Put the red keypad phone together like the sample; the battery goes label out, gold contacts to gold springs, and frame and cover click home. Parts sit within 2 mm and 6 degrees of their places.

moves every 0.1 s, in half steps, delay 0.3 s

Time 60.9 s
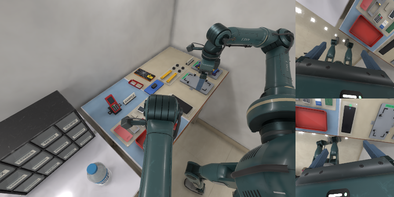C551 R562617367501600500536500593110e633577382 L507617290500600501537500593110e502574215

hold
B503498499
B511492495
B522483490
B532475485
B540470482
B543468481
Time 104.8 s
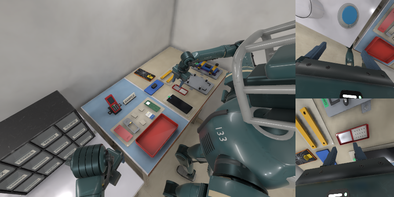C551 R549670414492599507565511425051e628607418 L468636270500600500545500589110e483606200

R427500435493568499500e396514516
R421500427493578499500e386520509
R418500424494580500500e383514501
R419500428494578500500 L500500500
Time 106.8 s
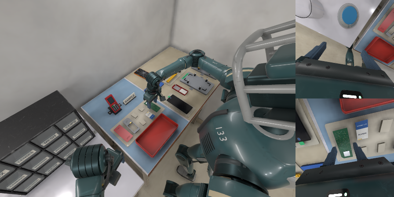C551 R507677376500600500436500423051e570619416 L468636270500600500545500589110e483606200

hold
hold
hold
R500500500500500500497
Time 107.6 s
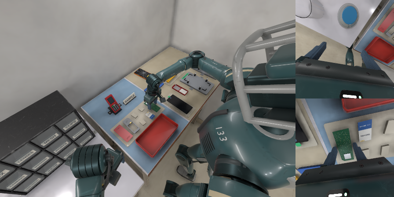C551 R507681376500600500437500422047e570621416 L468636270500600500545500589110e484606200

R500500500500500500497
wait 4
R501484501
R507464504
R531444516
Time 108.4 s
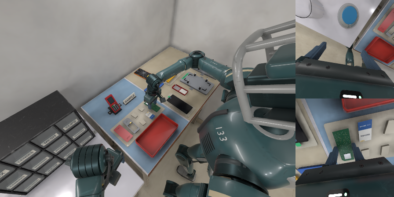C551 R507681376500600500437500422043e570621416 L468636270500600500545500589110e484606200

R561438534500502500500
R589456549
R603484557
R611500560
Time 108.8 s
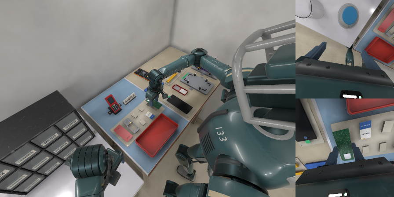C551 R511673379500600500437500422043e573618418 L468636270500600500545500589110e484606200

R613502561500502500500
R613500561
R609502560500502497500
R597506555500502497500
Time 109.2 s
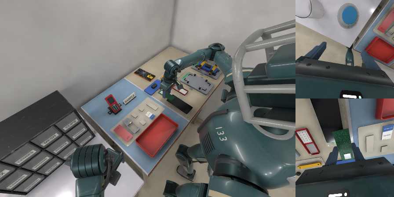C551 R533669391499600500436499423043e597614423 L468636270500600500545500589110e484606200

R580514547
R552520530
R526522514
R509514505
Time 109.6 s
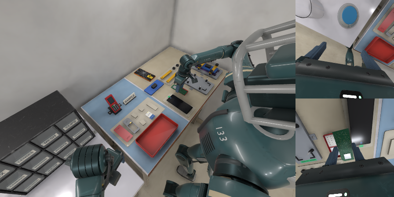C551 R554670402500600500435500424043e625608420 L468636270500600500545500589110e484606200

hold
R500502500
hold
R499500501
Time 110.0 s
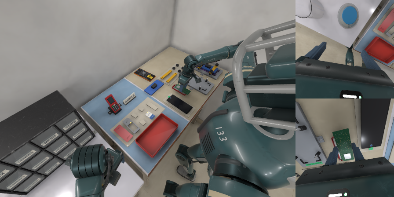C551 R559673405500600500435500424043e633605416 L468636270500600500545500589110e484606200

R496500516500502500500
R494504530
R494514535500502503500
R494524533
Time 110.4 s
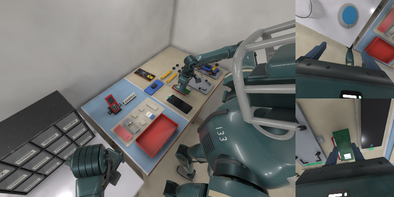C551 R559674406500600500435500424043e632605416 L468636270500600500545500589110e483606200

R496526521
R497524509
R499518501
R500512500
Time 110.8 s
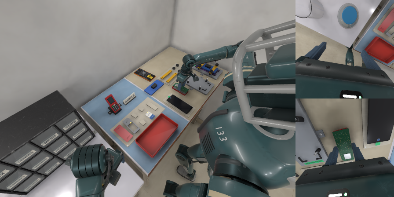C551 R558677413499600500434499425043e632606417 L468636270500600500545500589110e483606200

hold
hold
R500500500
hold
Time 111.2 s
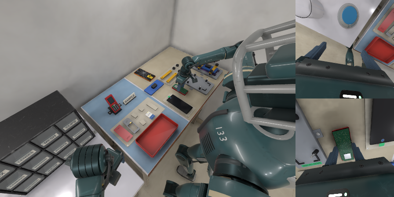C551 R558680413499600500434499425043e631606417 L468636270500600500545500589110e483606200

hold
R500500500500500500507
hold
hold
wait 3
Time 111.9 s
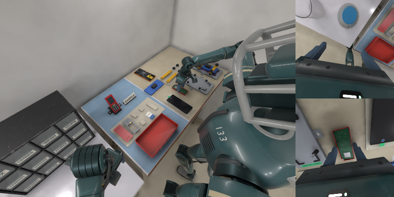C551 R558681413499600500434499425050e631606417 L468636270500600500545500589110e483606200

R500480500
R500462500500500500503
R500452500
R499452499500498500500
R488442489500488500500
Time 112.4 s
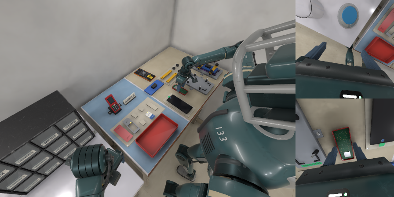C551 R558679413499600500434499425050e631606417 L468636270500600500545500589110e484606200

R478434479500476500500
R470448474500468500500
R465468470499464499500
R461486465499460499500
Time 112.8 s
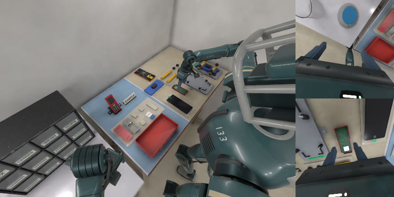C551 R557668412499600500436499423053e632605417 L468636270500600500545500589110e483606200

R455496463500454500500e445508519
R444500452501440501500e428508520
R431500442501426501500e410510519
R425500434500418500500
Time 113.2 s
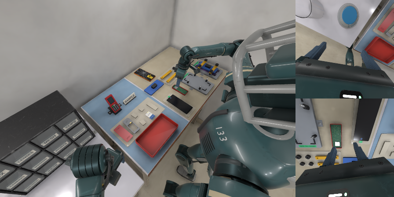C551 R550660406500600499458499409053e624607420 L468636270500600500545500589110e483606200

R421500432500416500500
R422500431500418500500
R422500431501418501500
R421500429501416501500
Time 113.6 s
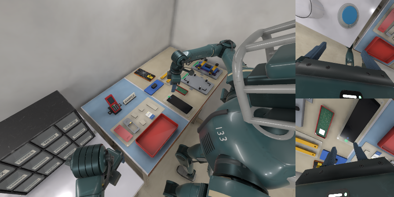C551 R537660394500600499507499400053e606609423 L468636270500600500545500589110e483606200

R421500432500416500500e393500475
R421500432500416500500
R421500432499416501500
R422500431500416503500
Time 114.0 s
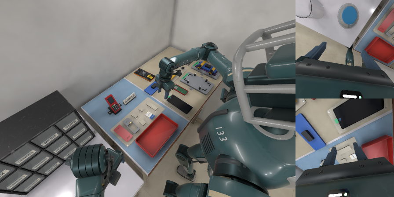C551 R520660380500600500563500422053e583612422 L468636270500600500545500589110e483606200

R424500432501416501500
R424500432501416501500
R422498434500416500500
R431498439499424501500
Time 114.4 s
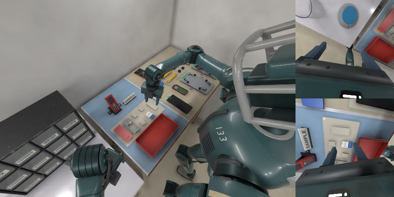C551 R504660366500600499596500472053e561612414 L468636270500600500545500589110e483606200

R440500447499436501500
R453504460500448503500
R460510464501456501500
R464522468501460501500
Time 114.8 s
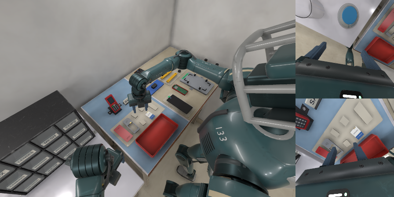C551 R488660352501600500595499530053e545611401 L468636270500600500545500589110e483606200

R467536471500464500500
R476556479500474500500
R484568488499484501500
R493558496499492501500
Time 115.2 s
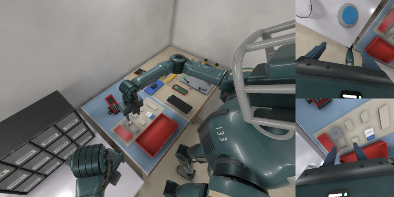C551 R479662344500600500580500560053e537611391 L468636270500600500545500589110e483606200

R499540499
R500518500
R500508500
R500500500
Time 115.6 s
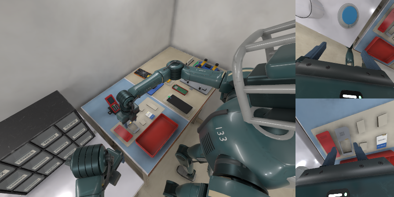C551 R475675341501600500571500571053e534617387 L468636270500600500545500589110e483606200

hold
hold
hold
R499506504
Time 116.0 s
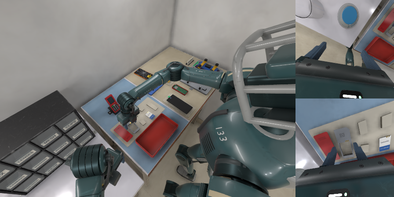C551 R475677341500600500570500571053e535618387 L468636270500600500545500589110e483606200

R500514506501498501500
R500518506
R500514503
hold
hold
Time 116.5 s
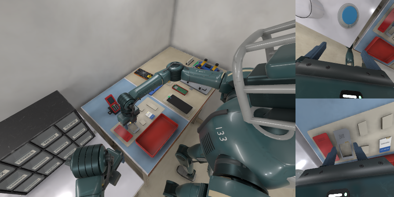C551 R475679341500600500570500571053e535619387 L468636270500600500545500589110e483606200

R500500500500500500497
hold
hold
R500500500500500500497
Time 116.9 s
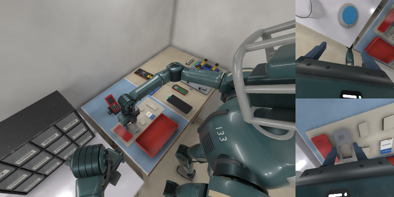C551 R475680342500600500570500572053e535619387 L468636270500600500545500589110e483606200

hold
R500500500500500500497
hold
R500500500500500500497
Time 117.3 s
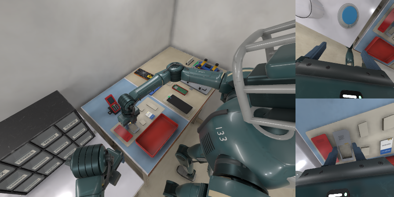C551 R475680342500600500570500571047e535619387 L468636270500600500545500589110e483606200

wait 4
R501482499
R503460500
R509426508
R520406519
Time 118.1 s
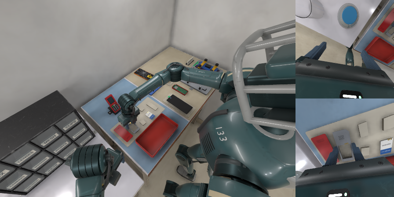C551 R475680342500600500570500571042e535619387 L468636270500600500545500589110e483606200

R545420546
R571452571499498499500
R588480587
R592494592501498499500
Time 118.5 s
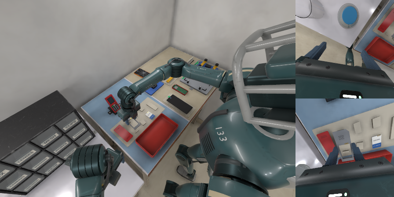C551 R477667343499600500570500571042e536613390 L468636270500600500545500589110e483606200

R595502592501498499500
R594502590
R594502590499498499500
R595502592
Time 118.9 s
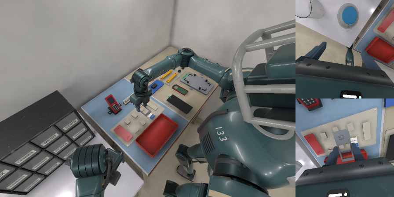C551 R493660360499600500569500572042e552610407 L468636270500600500545500589110e484606200

R595502592
R594502590501498499500
R592502592
R592502592
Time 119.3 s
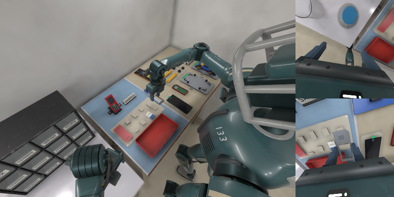C551 R513660379499600500568501573042e576610420 L468636270500600500545500589110e484606200

R594500590500498500500
R592500589
R589508586
R581520580501498499500
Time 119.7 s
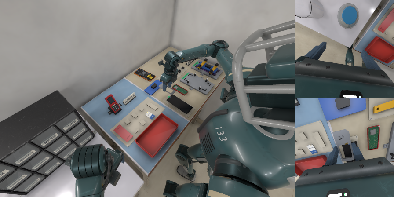C551 R532660398500600500567500574042e603609424 L468636270500600500545500589110e484606200

R561542561
R539560540
R519556518
R507538507
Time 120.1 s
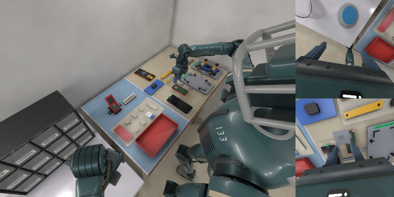C551 R551662415499600500566501575042e626606419 L468636270500600500545500589110e484606200

R500518500
hold
hold
R500500500
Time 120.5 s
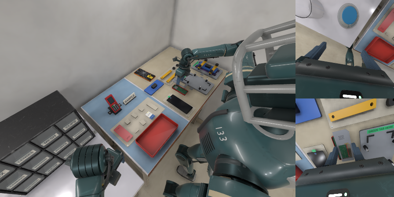C551 R556673421500600500566500575042e631606417 L468636270500600500545500589110e484606200

R500500497
R503502486
R505504472
R506514465
R505524466
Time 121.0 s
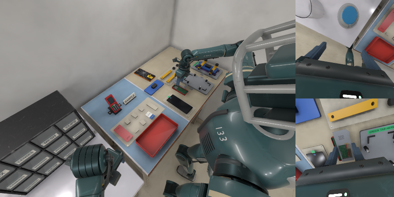C551 R556673421500600500566500575042e631606417 L468636270500600500545500589110e483606200

R502528477
R500524492
R500518500
R500512500
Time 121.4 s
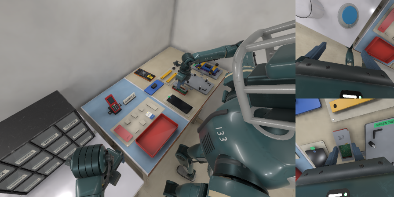C551 R557676414500600500566500575042e631606417 L468636270500600500545500589110e483606200

hold
R500502500
hold
hold
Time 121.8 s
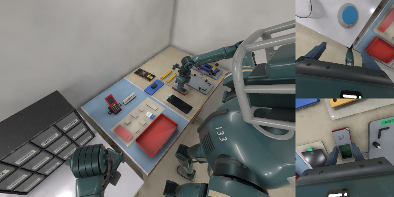C551 R557680413500600500566500575043e630607417 L468636270500600500545500589110e483606200

hold
R500500500500500500507
hold
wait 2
R500496500
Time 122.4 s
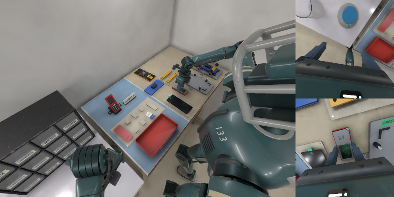C551 R557680413500600500566500575048e630607417 L468636270500600500545500589110e483606200

R500492500
R500490500500500500472
hold
hold
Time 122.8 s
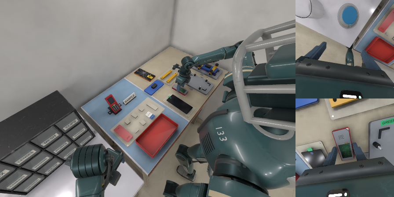C551 R557680413500600500566500575049e630607417 L468636270500600500545500589110e483606200

hold
hold
hold
R500504500
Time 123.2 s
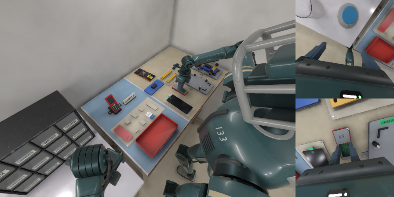C551 R557679413500600500566500575023e631606417 L468636270500600500545500589110e483606200

R500510500
R500512500
hold
hold
R500508500
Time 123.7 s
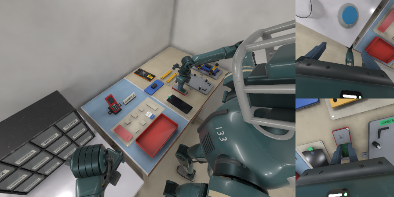C551 R557680413500600500566500575021e630607417 L468636270500600500545500589110e483606200

R500514500
R500522500
R500530500
R501534499
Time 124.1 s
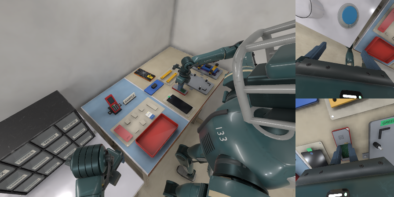C551 R557681413500600500566500575021e630607417 L468636270500600500545500589110e483606200

R501540499
hold
hold
hold
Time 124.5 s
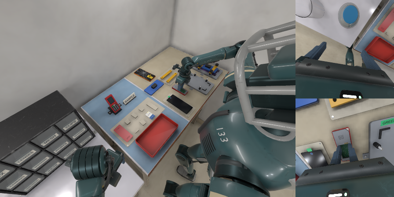C551 R557681413499600501566500575021e630607418 L468636270500600500545500589110e484606200

R501500499
R501466499499498499521
R499446501
R499442496
R486434486
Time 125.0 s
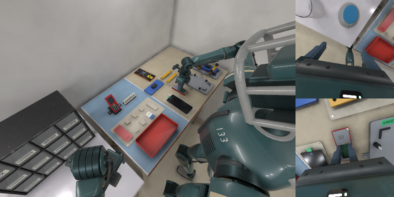C551 R558681413500600500566500575021e630607418 L468636270500600500545500589110e484606200

R470424471
R447440446
R428468425e410508530 Le499500499
R416490414500498500500e386510529
